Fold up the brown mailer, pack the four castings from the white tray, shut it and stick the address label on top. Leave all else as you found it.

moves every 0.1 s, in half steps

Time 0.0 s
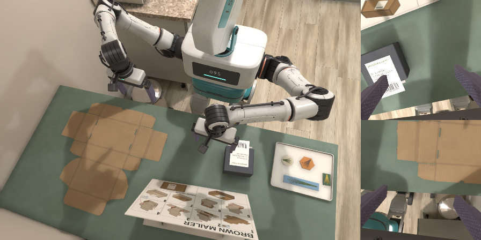C566 R437694360500600500407500536128e414647429 L510713313500600500407500536128e583657325

hold
R500496500 L500496500
R500486500e500486500 L500486500e500486500
R500472500e500470500 L500472500e500470500
R500460500e500460500 L500460500e500460500
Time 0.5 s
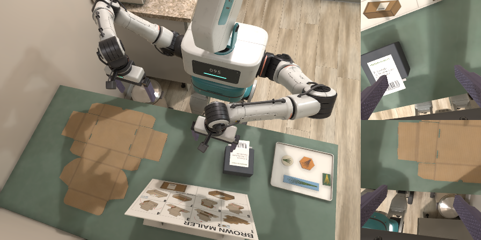C566 R437689360500600500407500536128e414644429 L510709313500600500407500536128e583654325

R500452500e502456499 L500452500e498458501
R500450500e504456498 L500450500e498456501
R500456500e502458499 L500456500e500458500
R500460500e500460500 L500460500e500460500
R500462500e500460500 L500462500e500460500
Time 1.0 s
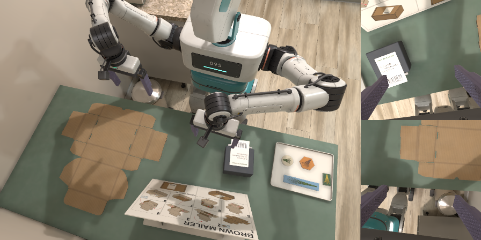C566 R437676360500600500407500536128e415632429 L510696313500600500407500536128e583642325

R500462500e500460500 L500460500e500460500
R500458500e500460500 L500458500e500460500
R500460500e500460500 L500460500e500460500
R500462500e500460500 L500462500e500460500
R500462500e500460500 L500462500e500460500
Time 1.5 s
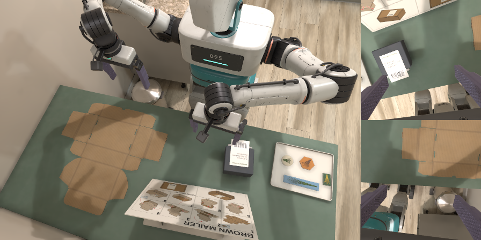C566 R437665360500600500407500536128e415621429 L510685313500600500407500536128e583631325

R500460500e500460500 L500460500e500460500
R500466500e498462501 L500466500e502462499
R500478500e495468503 L500478500e503468496
R500492500
R500498500 L500498500
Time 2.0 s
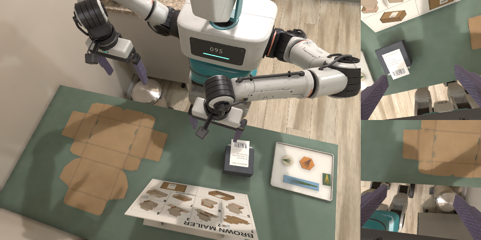C566 R437659360500600500407500536128e414612429 L510679313500600500407500536128e583622324

hold
hold
hold
B499500500
B491500500
B477500500
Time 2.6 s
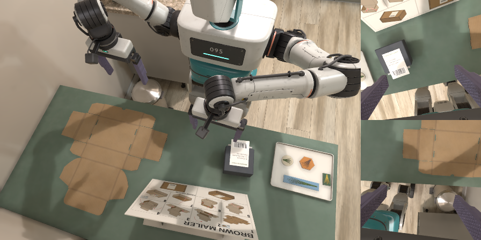C566 R437659361500600500407500536128e415612430 L510679313500600500407500536128e584623326

B461500500
B451500500
B448500500
B451500500
B461500500
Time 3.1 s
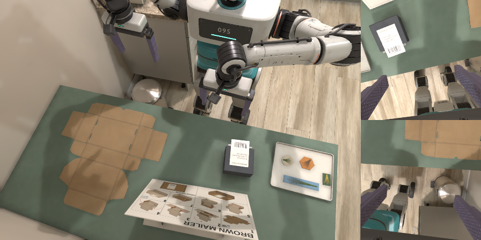C566 R447659385500600500407500536128e424612454 L520678338500600500407500536128e593623349

B475500500
B491500499
B500500494
B502500485
B501500475
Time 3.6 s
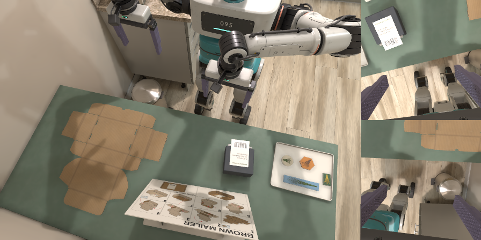C566 R447659392500600500408500538128e426612462 L520679343500600500408500538128e593623354

L500498504 B500500466
R499500503 L498500501 B500500457
B499500449
R498500501 B499500442
L499498503 B500500436
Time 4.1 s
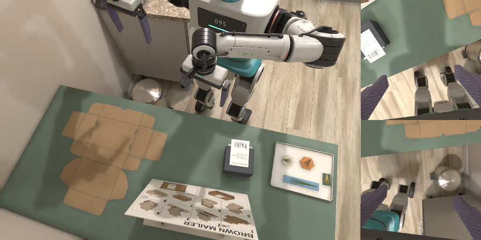C566 R439659410500600500416500554128e430612482 L501679349500600500416500554128e575623346

B500500431
B500500426
B500500423
B500500422
B500500422
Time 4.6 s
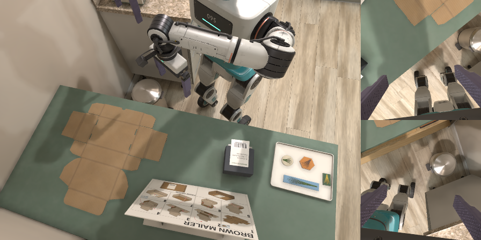C566 R431659441500600500434500576128e443612512 L473678365500600500434500575128e544623341

L500500500 B500500422
B500500424
R501500502 B500500427
B500500432
B500500437
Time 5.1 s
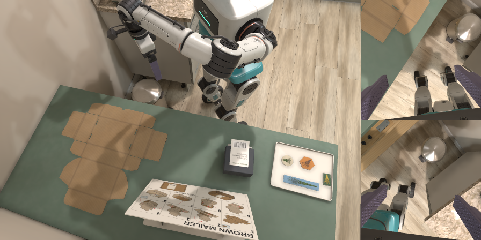C566 R432659473500600500459500591128e464612538 L451678388500600500459500591128e512623345

B500500444
R499500498 B500500451
B500500459
B500500468
L501500497 B500500478
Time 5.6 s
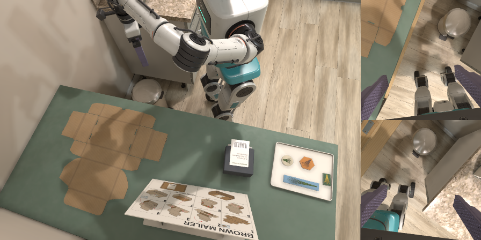C566 R438659492500600500475500597128e480612550 L441678404500600500475500597128e493623352

B500500488
R500498496 L501500497 B501500498
B504500510
R499500498 B510500523
B516500536
